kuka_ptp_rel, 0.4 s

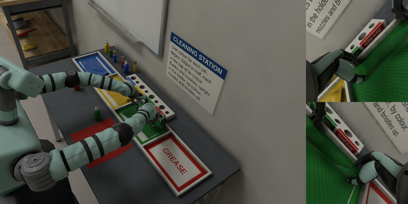R joints 104 28 -113 51 -107 44 -131, 731 -99 24, 0 1 -100, 100 -1 0, 39, tips 13 14 105, 18 65 105, 4 65 106. L joints 93 25 -83 44 80 -58 66, 739 80 24, 0 0 -100, -100 1 0, 39, tips 13 -14 105, 18 -65 105, 3 -66 105. Torso joints 170. Base. Camera 104 -780 1066, 47 56 -68, 80 -59 7

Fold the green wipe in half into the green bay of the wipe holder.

R: PTP_REL {A1 -0.52, A2 -1.26, A3 1.31, A4 -4.11, A5 2.52, A6 0.84, A7 -4.76}
R: GRIP(39.5)
L: PTP_REL {A1 0.44, A2 -1.61, A3 1.00, A4 -3.89, A5 1.38, A6 0.18, A7 -3.22}
L: GRIP(39.6)
